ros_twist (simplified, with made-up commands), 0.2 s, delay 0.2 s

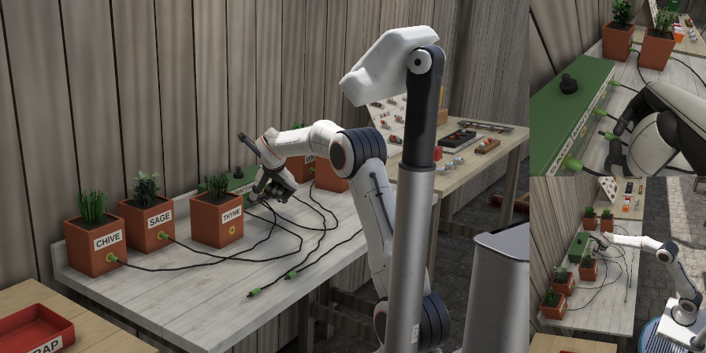R 835 -135 900, 40 25 -88, 33 -94 -11, 1, tips 24 45 155, 27 72 157, 10 64 89, -15 60 80, -31 60 72. Base. Camera -609 769 1573, 80 -51 -33, -54 -84 0

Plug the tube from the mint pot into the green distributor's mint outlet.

twist: {linear: {x: 0.042, y: 0.020, z: -0.042}, angular: {x: -0.12, y: 0.35, z: 0.00}}
gripper: {position: 0.000}
thumb: {thumb_x: 0.000, thumb_y: 0.000, thumb_z: 0.000}
index: {index_x: 0.000, index_y: 0.000, index_z: 0.000}
middle: {middle_x: 0.000, middle_y: 0.000, middle_z: 0.000}
ring: {ring_x: 0.000, ring_y: 0.000, ring_z: 0.000}
little: {little_x: 0.000, little_y: 0.000, little_z: 0.000}
cmd_vel: {linear: {x: 0.000, y: 0.000}, angular: {z: 0.00}}
